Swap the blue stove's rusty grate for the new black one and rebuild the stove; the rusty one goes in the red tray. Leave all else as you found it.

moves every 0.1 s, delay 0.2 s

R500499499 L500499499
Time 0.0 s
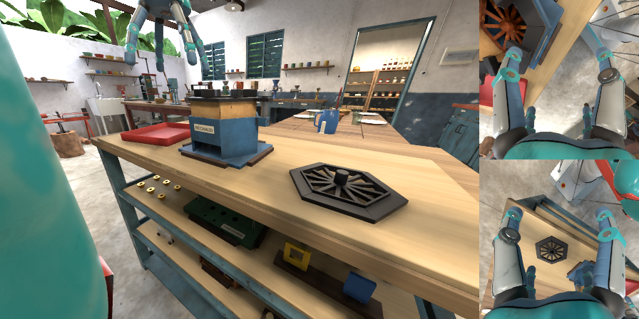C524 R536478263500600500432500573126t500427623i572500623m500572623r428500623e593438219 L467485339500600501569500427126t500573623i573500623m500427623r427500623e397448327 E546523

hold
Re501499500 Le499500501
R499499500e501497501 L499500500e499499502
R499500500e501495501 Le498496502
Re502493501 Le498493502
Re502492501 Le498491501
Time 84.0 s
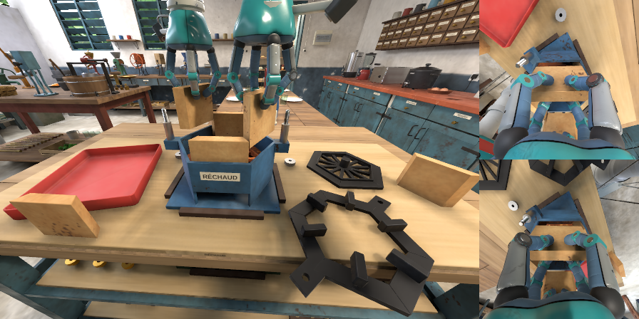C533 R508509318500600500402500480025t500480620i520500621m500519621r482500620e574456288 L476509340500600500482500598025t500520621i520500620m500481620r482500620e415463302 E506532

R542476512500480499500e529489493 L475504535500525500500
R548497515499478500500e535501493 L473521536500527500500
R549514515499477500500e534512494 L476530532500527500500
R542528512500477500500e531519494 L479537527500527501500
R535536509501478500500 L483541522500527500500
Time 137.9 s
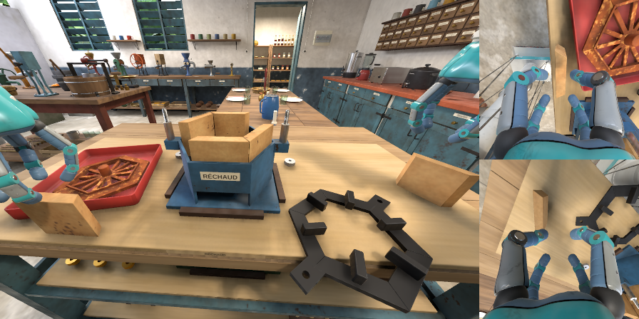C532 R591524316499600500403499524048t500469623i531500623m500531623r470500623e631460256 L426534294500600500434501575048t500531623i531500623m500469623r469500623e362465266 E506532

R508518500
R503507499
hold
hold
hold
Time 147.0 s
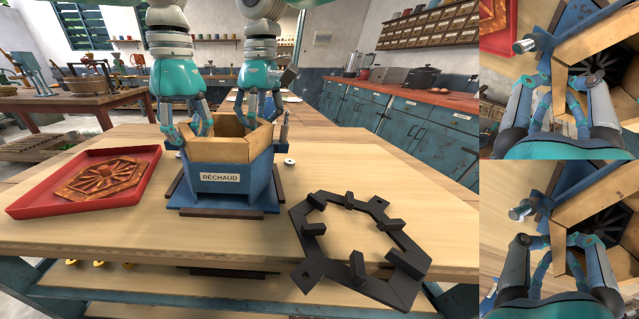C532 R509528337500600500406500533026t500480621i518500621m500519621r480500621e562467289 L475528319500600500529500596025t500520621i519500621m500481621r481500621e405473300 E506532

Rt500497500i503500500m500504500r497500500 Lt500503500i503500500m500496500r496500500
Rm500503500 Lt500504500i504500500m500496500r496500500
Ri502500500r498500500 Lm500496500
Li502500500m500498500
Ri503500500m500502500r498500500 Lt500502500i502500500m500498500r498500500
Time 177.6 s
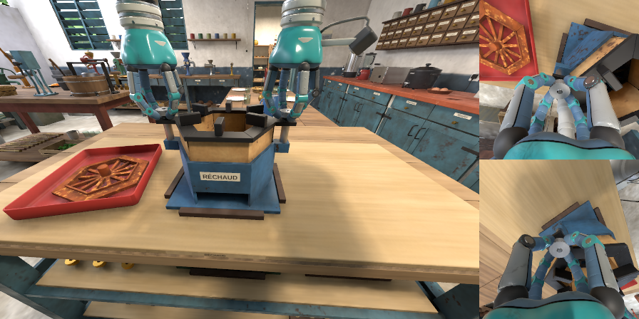C533 R522518327500600500400500499021t500482622i519500622m500517622r484500622e583460287 L461518330500600500564500577021t500519622i517500622m500484622r482500623e397469297 E506532

R499497496500555501500 L503497497500556500500
R498497496500555500500 L503497497499557499500
R498497496500555500500m499469478 L502497497499556499500t500478487m499532477
R498497496500555501500e498494500 L502497497500556499500
R498497497501555501500m499469478 L502497496500556500500
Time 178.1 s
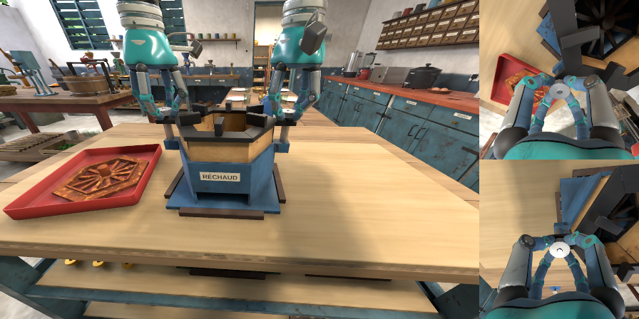C533 R522518327500600500448500585021t500482622i519500622m500517622r484500622e583458286 L461518331500600500599500484021t500518622i517500622m500484622r482500623e397469297 E506532

R498497497501555500500m499469478 L502497496500556500500
R498497497500555500500m499469478 L502497496499556500500
R498497497500555501500m499469478e499494499 L502496496499556500500
R498497497501555501500m498469478 L501496496499556500500
R498497498501555500500m498469478 L501496496499556499500
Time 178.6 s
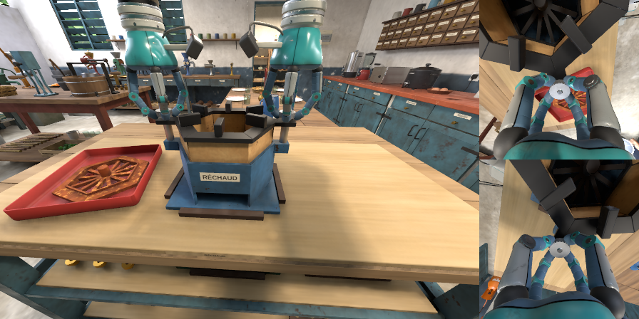C533 R522519326500600500547500588021t500482622i519500622m500517622r484500622e582456286 L461519331500600500536500407021t500518622i517500622m500484622r482500623e397469297 E506532

R498497498500556500500t500518490i475500486m499475485r524500485e496494500 L501496496499556499500t500483491i476500486m499526484r526500484
R499497498501556500500t500506497i491500496m499491496r509500496 L501496496500556500500t500494497i491500496m500509496r510500496
R499497498501551500500t500499500i501500500m500501500r499500500 L501497497500553500500t500501500i501500500m500499500r499500500
R499497498500532500500t500498500i502500500m500502500r498500500 L500497497500533500500t500502500i502500500m500498500r498500500
R499498499500512500500t500497500i502500500m500503500r497500500 L500497497500512500500t500503500i503500500m500497500r498500500
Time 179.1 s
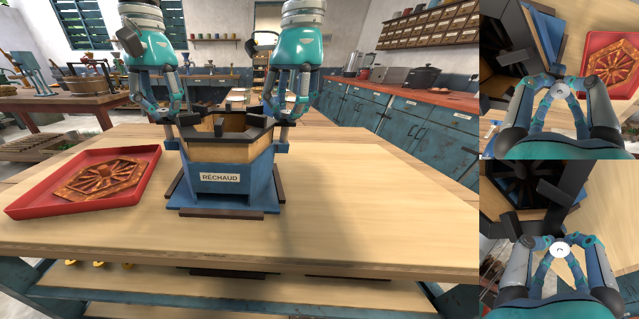C533 R522519326500600500600500504022t500482622i519500623m500518622r484500622e581452286 L462519330500600500437500422022t500519622i517500622m500483623r481500623e398469297 E506532

R500498499t500496500i503500500m500503500r496500500 Lt500504500i504500500m500497500r497500500
Rt500491500i509500500m500509500r490500500 Lt500508500i510500500m500489499r491500499
Ri508500500r490500500 Lm500490500r491500499
Ri505500500 Li508500500m500492500r493500499
Ri502500500 L500499500t500502501i504500501r498500500
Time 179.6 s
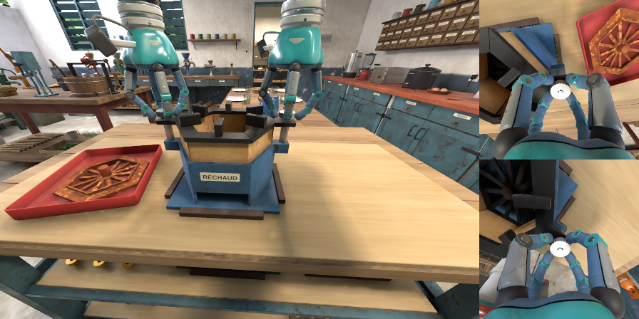C532 R522518326500600500597500476033t500476623i524500623m500523623r479500623e581452286 L462518330500600500417500444033t500524623i522500622m500478623r476500624e397469297 E506532

L499499500
R500499500
hold
R500499499
hold
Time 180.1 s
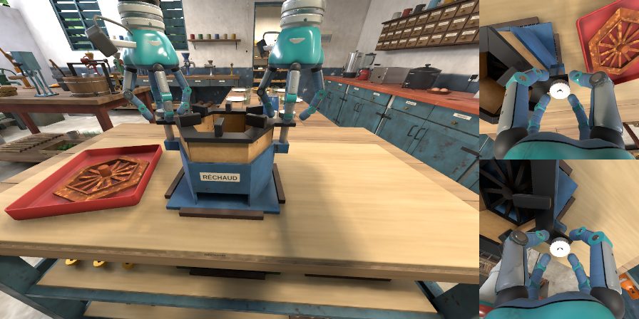C532 R522518327500600500597500476045t500471623i529500623m500529623r471500623e581452286 L461518330500600500417500444045t500529623i529500623m500470623r470500623e397469297 E506532

R500499499500488500500 L500499499500488500500t500501500
R500498499500466500500e501502500 L500499499500465500500
R500498499500450500500 L500498499500450500500
R500498499500446500500 L500498499500446500500
R500499499500445500500e502504500 L500498499501444500500
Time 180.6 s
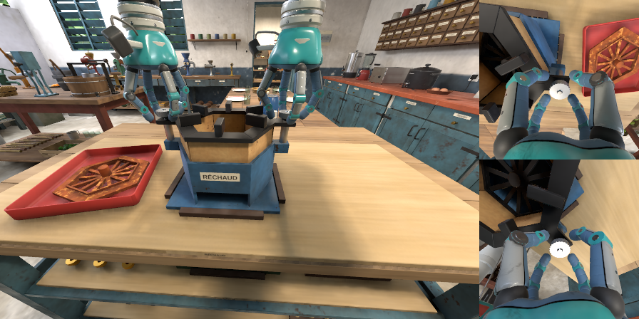C532 R522518327500600500600500510045t500471623i529500623m500529623r471500623e581453286 L461518330500600500441500419046t500530623i529500623m500470623r470500623e398469297 E506532

R500499499500445500500 L500499499501444500500
R500498499500445500500 L500499499500445500500
R500499499500445500500 L500499499500445500500
R500499499500445500500e501502500 L500498499501444500500
R500498499500445500500 L499498499501444500500
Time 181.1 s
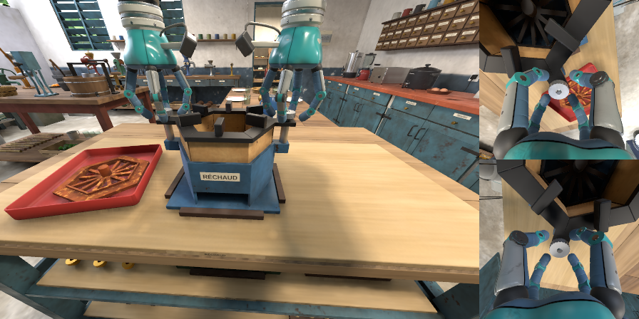C532 R522518327500600500543500590045t500471623i529500623m500529623r471500623e582455287 L462518330500600500539500408046t500530623i529500623m500470623r470500623e398470297 E506532

R500498499500445500500 L499498499500445500500
R500499499500445500500 L500499499500445500500
R500499499500444500500 L501499499500444500500
R499498499500444500500e499501500 L500499499500444500500e501497500
R500498499500445499500 L499498499501445501500
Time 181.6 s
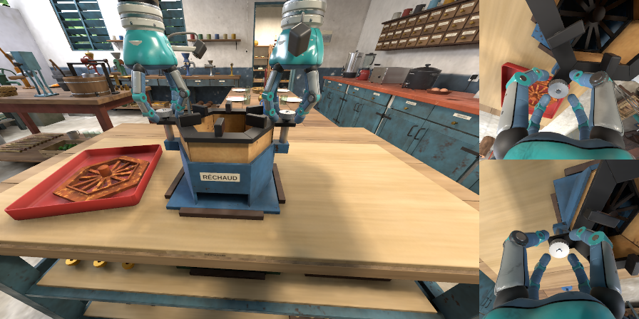C532 R522519327499600500444500583045t500471623i529500623m500529623r471500623e583458287 L461518331500600500599500488046t500530623i529500623m500470623r470500623e397470297 E506532

R500498499500445499500 L499498499501445501500
R500499499500445500500 L500499498500445500500
R500499499500445500500 L501499499500444500500
R500498499500445500500e500500500 L500498499501444500500
R500498499500444500500 L500498499501444500500
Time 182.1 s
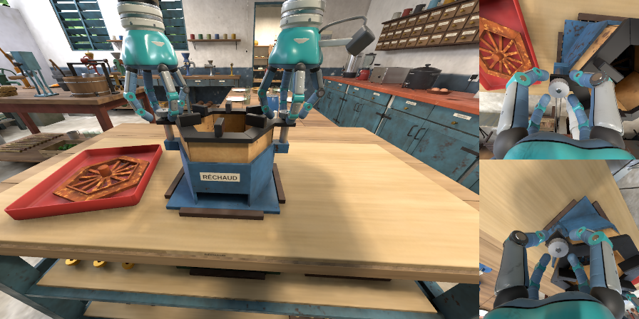C532 R522519327500600500400500494045t500471623i529500623m500529623r471500623e583460287 L461518330500600500561500579046t500530623i529500623m500470623r470500623e397469297 E506532

R500498499500445500500 L499498499500445500500
R500499499500445500500 L500499499500445500500
R500499499500445500500 L500499499500444500500
R500499499500445500500e500501500 L500499499501444501500
R500498499500445500500t500504500i495500500m500495500r504500500 L500498499501445501500t500494500i494500500m500505500r505500500
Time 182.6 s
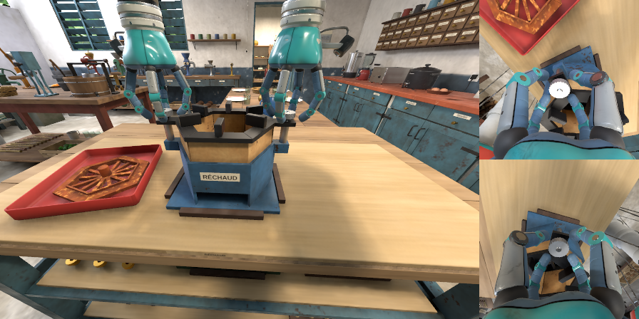C532 R522519327500600500455500411045t500471623i529500623m500529623r471500623e583462287 L461518330500600500462500592046t500530623i529500623m500470623r470500623e397469297 E506532

R500498499500445500500 L500498499500445500500
R500499499500445500500i495500500 L500499499500445500500t500494500
R500499499500445500500t500504500i495500500m500495500r504500500e500501500 L500499499500445500500t500494500i494500500m500505500r505500500
R500499499500457500500i495500500m500495500r504500500 L500498499501457500500t500494500i494500500m500505500r505500500
R500498499500479500500t500504500i495500500 L500498499501478500500t500494500i494500500m500505500r505500500
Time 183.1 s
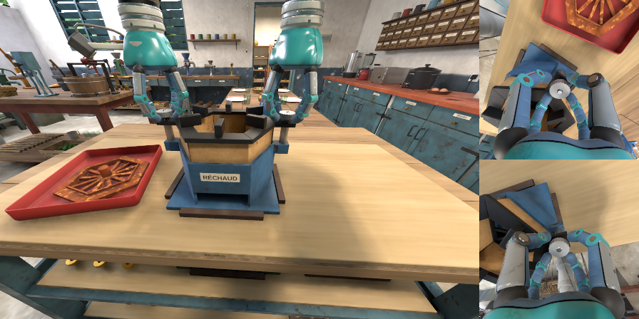C533 R522519327500600500553500415037t500475623i525500623m500525623r474500623e583464287 L461519331500600500401500514036t500524623i524500623m500475623r475500623e398470297 E506532

Rt500504500i495500500m500495500r504500500 Lt500498500i494500500m500505500r505500500
Ri495500500m500495500r504500501 Lt500500499i499500499m500505500r505500500
Rt500504501i500500499m500495500 Li499500499m500503500r500500499
R500499499501513500500t500499500i500500499m500500499r504500500 L500499499500513500500t500487494i484500492m500513493r514500493
R500499499501534500500t500504498i491500497m500493497r506500497 L500499498499535500500t500478489i473500484m500524485r525500485
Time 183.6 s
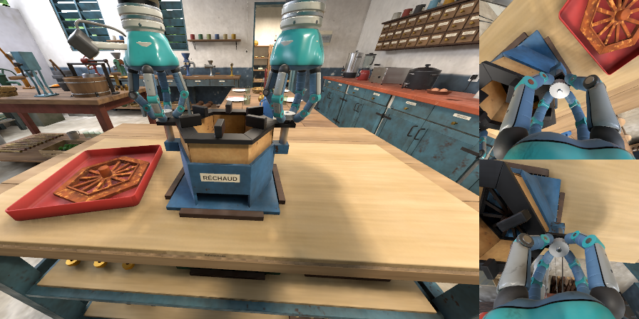C532 R522519327500600500575500434027t500479623i520500624m500520624r479500623e583464287 L461519331500600500401500484028t500521624i520500624m500480624r479500624e397470297 E506532

R500499499500550500500t500513493i478500490m500480489r518500490e501498499 L500498499499550500500t500479490m500523486
R500498499500555500500t500519490i471500484m500473484r526500484 L500498499500555500500t500481491i476500487
R500498499500555500500t500516492i475500486m500476486r523500487 L500497499500555499500t500480489i473500484m500525485r526500485
R500497499501555500500t500515492e499495500 L501497499500556499500t500481490i475500486m500523487r524500487
R500497499501556500500 L501498499500556500500t500482490i476500486m500522487r523500487
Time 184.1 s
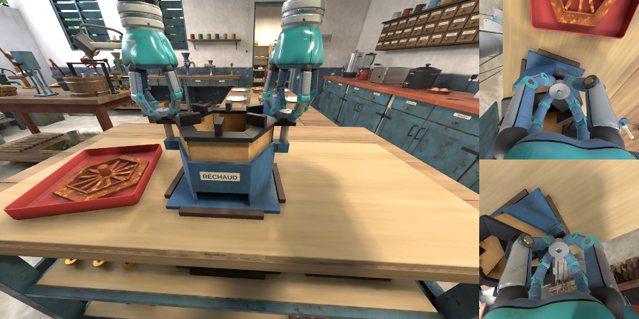C533 R522518327500600500510500401022t500482622i518500623m500517622r482500622e583462287 L461518330500600500417500556022t500518623i517500623m500482622r481500622e397470297 E506532

R500497499500556500500 L501497498500556500500t500481489i474501484m500523486r524501486
R500497499500556501500 L501497498500556500500t500479488i472501482m500526484r527501484
R500497498501555500500e499494500 L501498498500556499500t500476486i469501479m500529481r530501481
R500497498501555500500t500516491i474500484m500475485r524500486 L501497498499556499500t500476485i468501477m500530479r531501479
R500497499500555500500t500515492i476500486m500477487r522500487 L501497498499555500500i468501477r531501479
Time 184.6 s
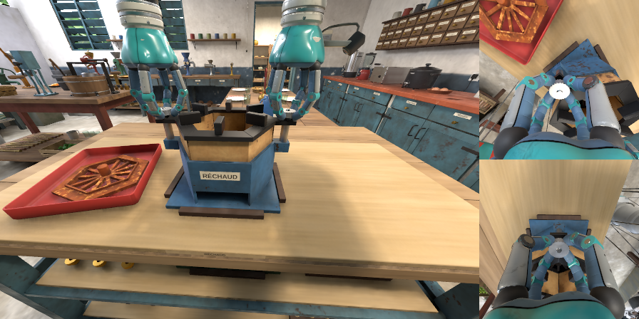C533 R522518326500600500419500441022t500482622i518500623m500517622r482500622e583461287 L461518331500600500507500600022t500518623i517500623m500482622r481500622e397469297 E506532

R500497498500555501500 L501497497500555500500i468501477r531501479
R500497498501556500500e499495500 L501497497500556500500
R500497498501556500500 L501497497499556500500
R500497498500555500500 L501497497499556500500
R500497498500555501500e499496500 L500497497499556500500
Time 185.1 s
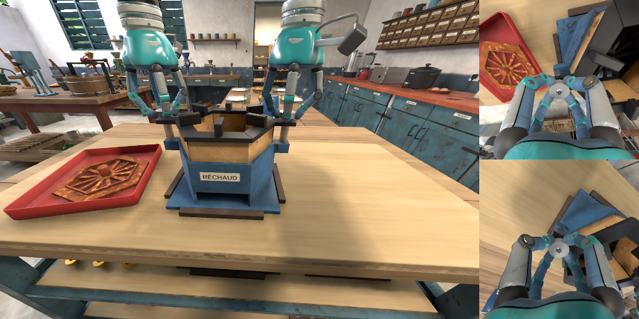C533 R522519326500600500408500540022t500482622i518500623m500517622r482500622e583459287 L461518331500600500590500544022t500518623i517500623m500482622r482500622e397470297 E506532

R500497498500556500500 L500497497500556500500
R500497498500556500500 L500497497500556500500
R500497498501555500500e498493500 L500497497499556500500
R500497498501555500500 L500497497499556500500
R500497498500555500500 L500497497499555500500
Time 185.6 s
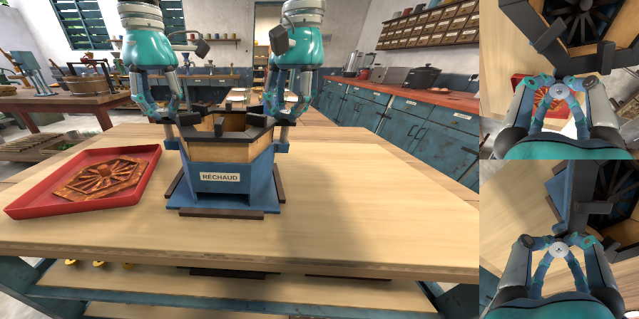C533 R522519327500600500488500599022t500482622i518500623m500517622r482500622e582458287 L461518331500600501583500445022t500517623i517500623m500482622r482500622e397469297 E506532

R500497498500555500500 L500497497500555500500
R500497498500556500500e499494499 L500497498500556500500
R500497498501556500500 L499497498500556500500
R500497498500556500500 L499497498500556500500t500479488i471501481m500528482r528501483
R500497498500555500500t500507497i487500494m499487495r512500495e498493499 L500497498500556500500t500489495i484501492m500515493r515501493
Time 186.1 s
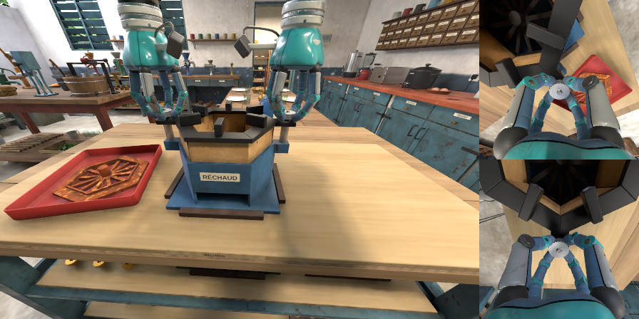C533 R522519327500600500579500561022t500482622i518500623m500517622r482500622e582455286 L461519330500600500495500400022t500517623i517500623m500482622r481500622e397469297 E506532

R499497498500555500500t500501500i499500500m500499500r501500500 L500497498500556500500t500499500i499500500m500501500r501500500
R500497498500543500500t500498500i501500500m500501500r499500500 L500497498500543500500t500501500i501500500m500499500r499500500
R500498498500521500500t500497500i502500500m500502500r497500500 L500497499500521500500t500502500i502500500m500498500r498500500
R500498498500506500500t500496499i503500499m500503499r496500499 Lt500503499i503500499m500497499r497500499
Rt500492500i509500500m500509500r492500500 Lt500508499i510500499m500492499r492500499
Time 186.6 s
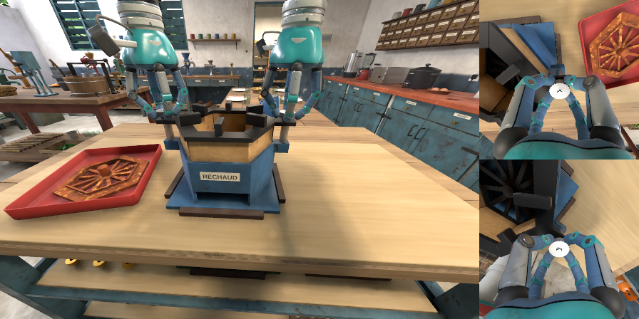C533 R522518327500600500597500477026t500480623i520500623m500519623r481500623e581452286 L461518330500600500418500442026t500520624i518500623m500480623r479500623e397469297 E506532

Ri511500499m500509500r492500500 L500499499500500501500t500509500i511500500m500491500r491500500
Rt500494501i508500500r493500501 Lr494500501
Ri504500500 L499499499500500500500i505500501
R500499499500487500500m500502500 L499498499500487500500
R500499499500465500500 L500498498500465500500
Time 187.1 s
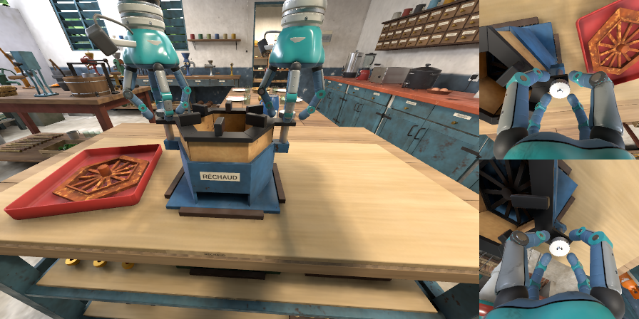C532 R522518326500600500597500475043t500472623i530500623m500528623r472500623e581452286 L461518331500600500417500444044t500529623i529500623m500472622r471500623e398469297 E506532

R500499499500451500500r499500500e499502501 L501499499501450500500
R500499499501446500500 L500499499501446500500
R499498499501445500500 L499499499500445500500
R500498499500444499500 L499498499500444500500
R500498500500445500500 L500498499501445500500
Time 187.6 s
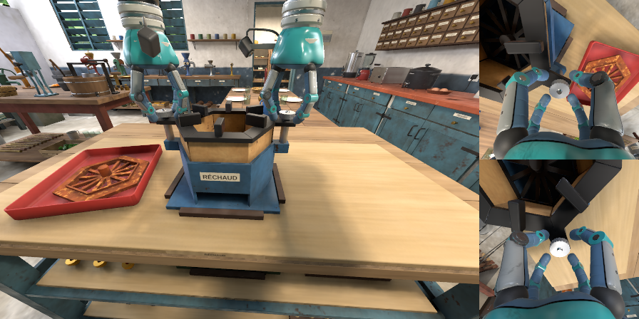C532 R522519326500600500588500548045t500471623i530500623m500529623r471500623e582453286 L461518330500600500478500402045t500530623i530500623m500471623r471500623e398469297 E506532

R500499499500445500500 L500499499501445500500
R500499499500445500500e501503500 L500499499500444500500
R500498499500445500500 L500498499500444500500
R500498499500444499500 L500498499501444500500e500497500
R500499499500445499500 L500498499501445500500
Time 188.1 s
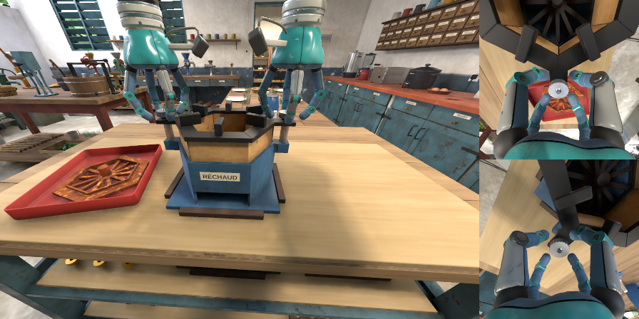C532 R522518327499600500503500600045t500471623i530500623m500529623r470500623e582456287 L461518331500600500574500432045t500530623i530500623m500471623r471500623e397470297 E506532

R499499499500445500500 L500499498500445500500
R500499499500444500500 L500499498500444500500
R501498499500444500500e501501500 L500498499500444501500
R500498499500445500500 L500498499500445501500
R500498499500445500500 L500499499501445500500
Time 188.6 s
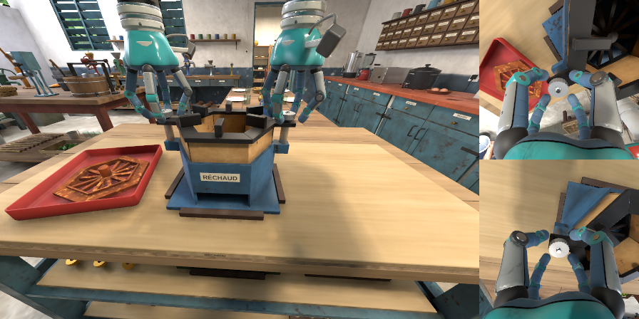C532 R522519327500600500415500553045t500471623i530500623m500529623r470500623e583460287 L461518330500600500596500529045t500530623i530500623m500471623r471500623e397470297 E506532

R499499498500445499500 L500499499501445500500
R500499499500445499500 L500498499501445500500
R500498499500445500500e500500500 L500498499500444500500
R500498499500445500500 L500499499500444500500e500499500
R500498499500445500500 L500499499500444500500
